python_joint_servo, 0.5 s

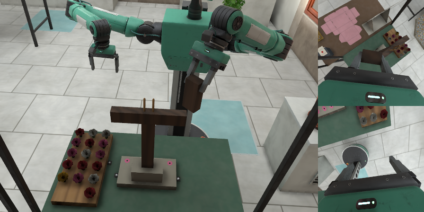R joints 12 102 6 131 -69 96 -139, 363 -413 1162, 0 0 -100, 0 -100 0, 110. L joints 113 13 -76 59 -85 87 11, 737 8 1385, 39 -32 -86, -64 -77 0, 52. Torso joints 678. Base. Camera 1400 -43 1845, -76 -7 -65, -12 99 4
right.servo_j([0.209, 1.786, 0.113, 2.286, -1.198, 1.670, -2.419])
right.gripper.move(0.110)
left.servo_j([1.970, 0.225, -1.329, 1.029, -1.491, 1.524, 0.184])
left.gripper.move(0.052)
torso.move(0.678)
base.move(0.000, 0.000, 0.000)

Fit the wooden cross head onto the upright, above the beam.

left.servo_j([2.056, 0.039, -1.418, 0.957, -1.588, 1.554, 0.657])
left.gripper.move(0.042)
